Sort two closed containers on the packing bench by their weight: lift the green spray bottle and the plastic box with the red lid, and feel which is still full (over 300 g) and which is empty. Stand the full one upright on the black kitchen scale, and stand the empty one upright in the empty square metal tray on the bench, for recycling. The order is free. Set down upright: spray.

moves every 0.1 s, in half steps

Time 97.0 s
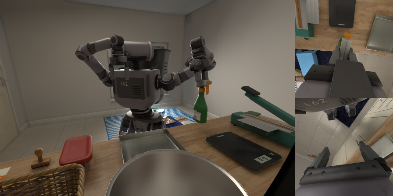C514 R456524459500600500592500461094e393482491 L569529421509595471404500471028e602502492

R495516469490526491500 L520494462500496500500
R489524447486542485500 L528492440500494500500
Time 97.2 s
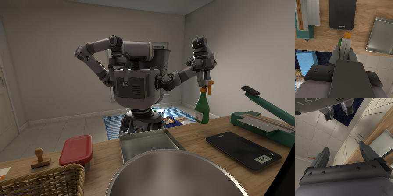C514 R455526456503600496588496452094e391483491 L571529417509595471405500469028e602502490

R487532431481554480500 L539492424498490499500
R484536427480560475500 L543494417498490499500e491488447
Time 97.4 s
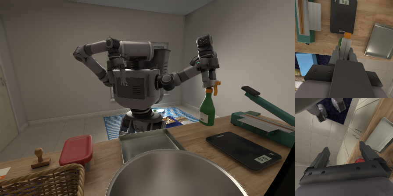C514 R454529449509599488576486436094e388484492 L576529408511595471406500466028e601501484

R481538423481564473500 L544496415500490500500e487486444
R478538420481564472500 L546500414500490500500e485490439
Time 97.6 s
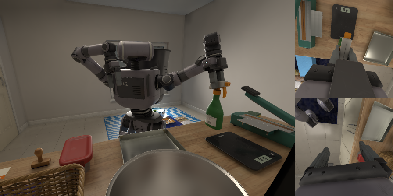C514 R452532442513597481562477425094e384486492 L579528401511595472407500463028e600500478

R477538422481562472500 L546504416498488499500e482492440
R475538424482560470500 L543508417498488501500e478490441
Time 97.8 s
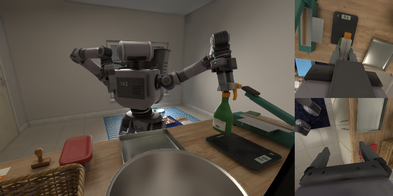C514 R449538431518593468533463413094e382487493 L586529390513595472409500458028e598499471

R471542423481560465500 L540512422498490501500
R467544421482560463500 L527524445498494499500
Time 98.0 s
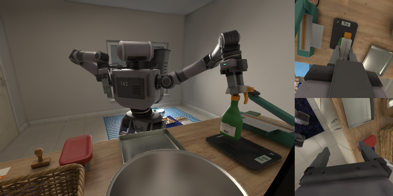C514 R447541425520589460514456411094e379489493 L589531383513595473410499455028e595498464

R468544426484558462500e490512497 L512534474
R467546428485554458500e493514494 L504528493
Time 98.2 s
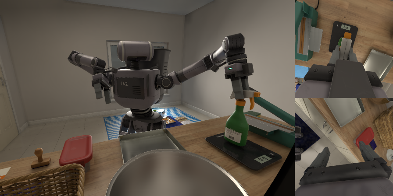C514 R443547414522582447481450415094e378491492 L592535377514595472411500454028e595499462

R462550424484554456500e494522486 L500520500
R459554425484552454500e492534479 L498508501
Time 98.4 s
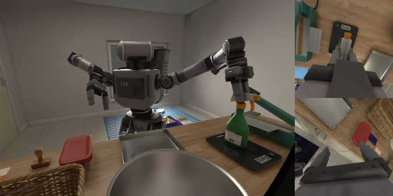C514 R439553406524574437457450425094e378493491 L592537377514595472411500454028e596500462

R463560429486550448500e481558473
R465564433487542446500
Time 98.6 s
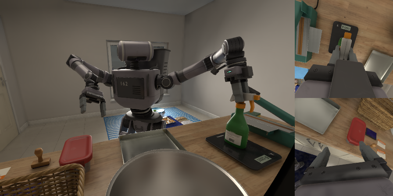C514 R435559398525566429435457438094e376499488 L592537377515595472411500454028e596501462

R464570437490538443500
R467574442492532441500
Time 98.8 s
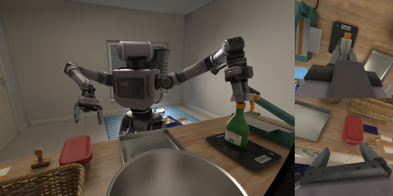C514 R432565393527560424422467447094e371512485 L592537377514595472411500454028e596501462

R470570452495526446500
R477556466497518460500
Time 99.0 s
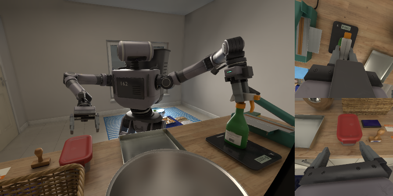C514 R428575386531550419410488458094e367528484 L592537377515595472411500454028e596501462

R485536479500510473500
R495518490500504485500 L500508500
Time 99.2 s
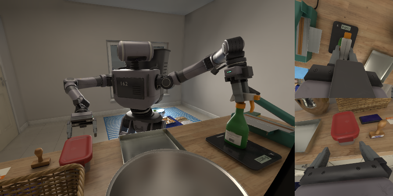C514 R426579384532547418408496461094e366535485 L592537377515595472411500454028e596501462

R497506497499502496500e500508500
R499500498
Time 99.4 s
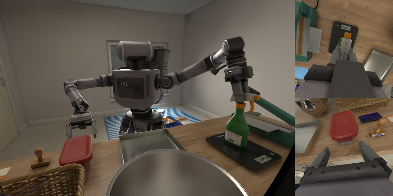C514 R426581384533546418407500463094e366537485 L592537377515595472411500454028e596501462

hold
hold
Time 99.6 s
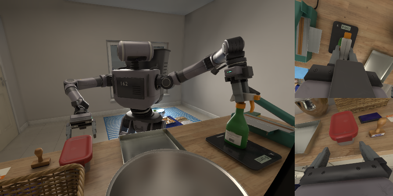C514 R426580384533545417407500463094e366536485 L592537377515595472411500454028e596501462

hold
R504506487 L500510500502500501532
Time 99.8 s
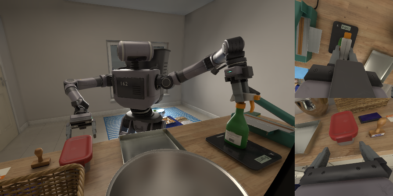C514 R426580384533546417407500463094e366536485 L592537377515595472411500454028e596501462

R507512471
R512518460500502500500
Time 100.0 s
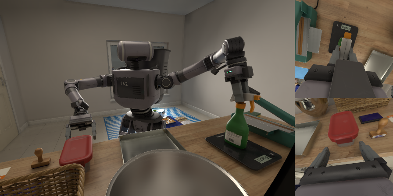C514 R426582381533546417407500463094e368537483 L592537377515595472411500454028e596500462

R514518452
R516514453
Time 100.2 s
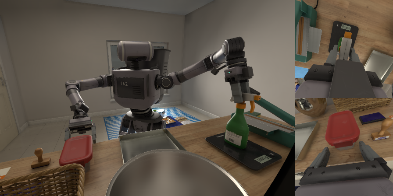C514 R427583377533545417407500463094e373538479 L592537377514595472411500454040e596501462

R515508456500500500494 L500504500
R512504466
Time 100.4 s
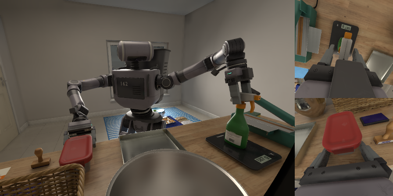C514 R430585371533546417407500463094e378537476 L592538377514595473411500454060e596501462

R510502474500500500494 L499496502500500500511
R505500485 L497484503
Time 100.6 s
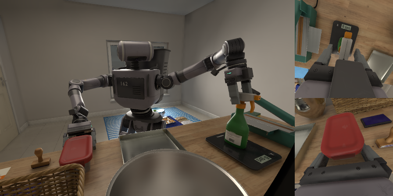C514 R431585368533546417407500463094e381536473 L592538377514595473411500454071e596501462

L495468509500500500522
R499500502500502500494 L493450517
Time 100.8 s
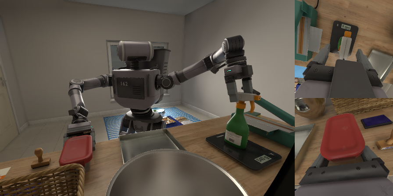C514 R431585367533546417407500463088e382536473 L592535378514595473411500454093e595499463

R499500502 L489438522
R500500500500500500494 L486428527
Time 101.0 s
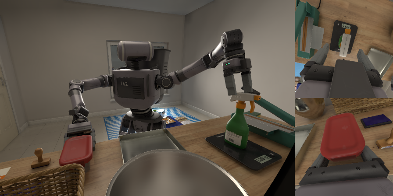C514 R431585367532546417407500464088e382536473 L591530380514595472411500454093e594496464

L482426534
L481428536
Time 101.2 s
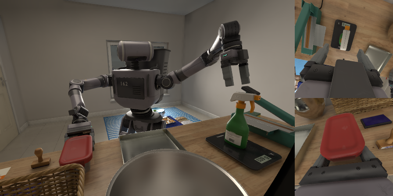C514 R431585367532546417407500464082e382536473 L589522383514595472411500454093e592493466

R500500500500500500494 L482436534
R500500500 L486454525
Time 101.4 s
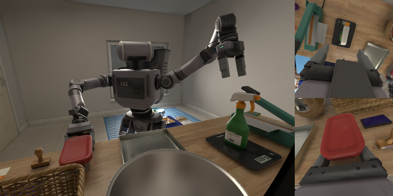C514 R431585367532546417407500464082e382536473 L587512388514595472411500454093e591490468

R500496500500500500494 L494472515
R500484500 L498486508
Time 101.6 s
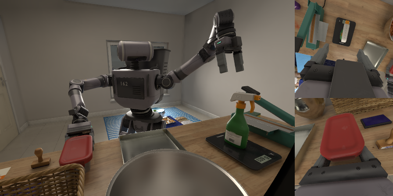C514 R431585367532546417407500464079e382536473 L586510390514595472411500454093e590488469

R500468500500500500494e500466500 Le499498502
R500452500e502450501 L500500500
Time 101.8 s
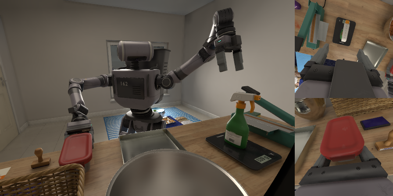C514 R431582367532546417407500464079e382533473 L585508391514595472411500454093e590488469

R500440500e504442501
R500450500e503452505
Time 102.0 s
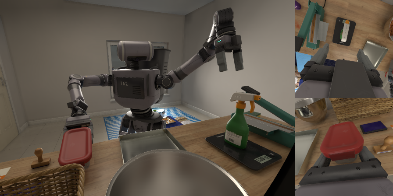C514 R431575367532546417407500464079e382526473 L586508390514595472411500454093e590488469

R500468500e505464504
R500482500e504482499
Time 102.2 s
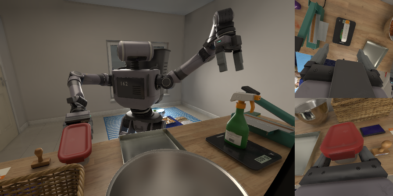C514 R431572367532546417407500464079e383522473 L586508390514595473411500454093e590488469

R500492500498500499500e499494502
hold
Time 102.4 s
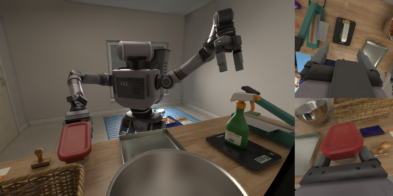C514 R431571367532546417407500464079e383521474 L586508390514595473411500454093e590488469

hold
hold
